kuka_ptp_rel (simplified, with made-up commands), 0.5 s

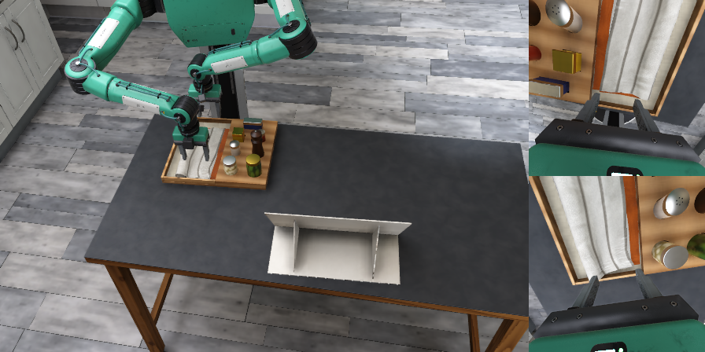R joints 80 28 -94 94 80 -82 -101, 592 -90 106, 0 1 -100, 20 98 1, 69. L joints 95 7 -113 118 83 -69 100, 373 -44 106, 1 2 -100, -20 -98 -2, 62. Torso joints 671. Base. Camera 1865 133 1363, -68 0 -74, 7 100 -6

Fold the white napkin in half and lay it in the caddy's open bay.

R: PTP_REL {A1 6.13, A2 0.52, A3 4.67, A4 2.04, A5 6.03, A6 -7.50, A7 0.68}
R: GRIP(110.0)
L: PTP_REL {A1 7.24, A2 2.64, A3 8.38, A4 2.58, A5 10.56, A6 -4.76, A7 -2.28}
L: GRIP(110.0)
SET_torso({t1 1.9})
